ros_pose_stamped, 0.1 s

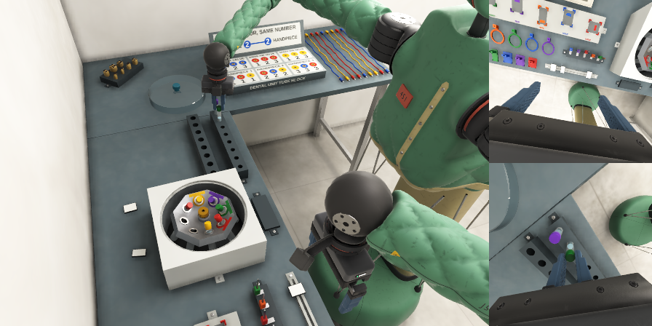R 595 -448 113, 0 0 -100, -93 37 0, 18. L 609 375 351, 0 0 -100, 0 -100 0, 110. Base. Camera 853 607 947, -23 -65 -73, -95 31 2
right_pose: {position: {x: 0.5951, y: -0.4475, z: 0.1128}, orientation: {x: -0.561, y: 0.828, z: 0.002, w: 0.000}}
right_gripper: {position: 0.0180}
left_pose: {position: {x: 0.6087, y: 0.3753, z: 0.3507}, orientation: {x: 1.000, y: 0.000, z: -0.001, w: 0.000}}
left_gripper: {position: 0.1100}
base: {forward: 0.0000, left: 0.0000, turn_left: 0.000}

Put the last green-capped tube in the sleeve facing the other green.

right_pose: {position: {x: 0.5951, y: -0.4475, z: 0.1127}, orientation: {x: -0.561, y: 0.828, z: 0.001, w: 0.001}}
right_gripper: {position: 0.0096}
